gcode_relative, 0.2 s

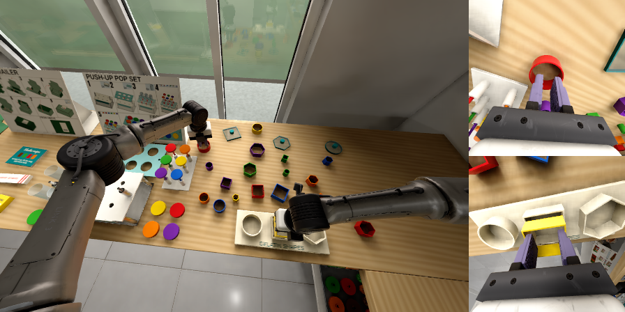R 327 -150 84, 0 1 -100, 0 -100 -1, 38. L 662 195 53, 0 0 -100, 26 -97 0, 17. Base. Camera 229 7 628, 54 5 -84, 10 -100 0

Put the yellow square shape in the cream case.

T1 G91 G1 X-0.1 Y0.0 Z-0.5 A0.0 B0.0 C0.0 S41.3
T2 G91 G1 X2.3 Y1.4 Z-0.1
